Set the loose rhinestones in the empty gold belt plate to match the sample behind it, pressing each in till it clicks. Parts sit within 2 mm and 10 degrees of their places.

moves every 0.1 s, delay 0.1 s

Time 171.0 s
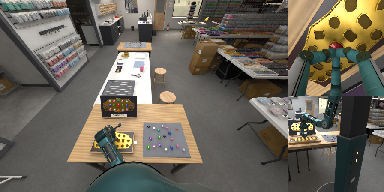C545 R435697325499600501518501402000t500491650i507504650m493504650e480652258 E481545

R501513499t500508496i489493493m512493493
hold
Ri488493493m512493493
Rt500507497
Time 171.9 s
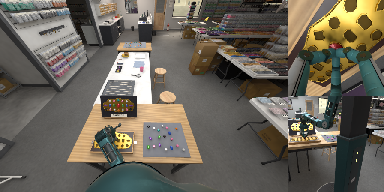C545 R436697324500600500518500402002t500489649i508504649m492504649e481652258 E481545

R535485494500511500500
R551487492500516500500i506503501m494503501
R561492491499519500500
R564497492499520500500
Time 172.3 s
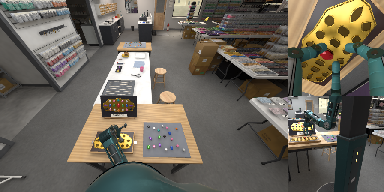C545 R452691322500600500500500400044t500469652i526515652m474515652e488653251 E481545

R565501491500521499500
R565503491500522499500
R565506490500521499500
R565509491500521499500
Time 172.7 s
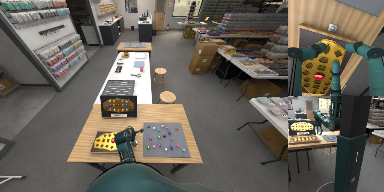C545 R479691318499600500470500405045t500469652i526515652m474515652e494654240 E481545

R562513491500520499500
R556518493500518499500
R540521495500513499500
R523519497500507498500
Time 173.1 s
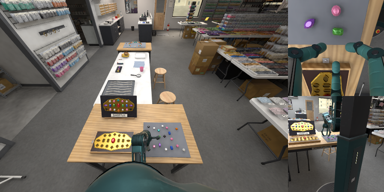C545 R501696315499600500447499415045t500469652i526515652m474515652e494654236 E481545

R509512499500503498500
R503505500
hold
R500500500
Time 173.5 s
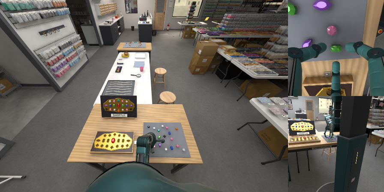C545 R507701314500600500442500419045t500469652i526515652m474515652e493654235 E481545

R500501500t500502500i498499500m502499500
R500510500t500508500i493496500m507496500
R500518500t500512500i490494500m510494500
R500516500t500512500i490494500m510494500
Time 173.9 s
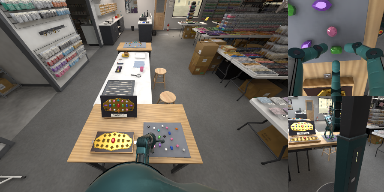C545 R507705314500600500442500419031t500477652i521512653m479512653e493654234 E481545

R500508500t500502499i497498499m503498499
R500503500t500506497i492495496m508495496
Rt500509496i488493494m512493494
Rt500511496i486492493m514492493
